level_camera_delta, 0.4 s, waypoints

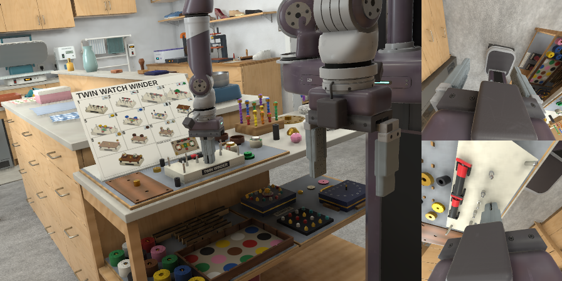R -40 350 1082, 0 100 1, 94 0 -33, 4. L 171 206 498, 0 100 0, -60 0 80, 94. Base. Camera 401, -3 26 96, 99 10 0

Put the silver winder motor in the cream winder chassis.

R500501500500500500511 L500500500 B500500500
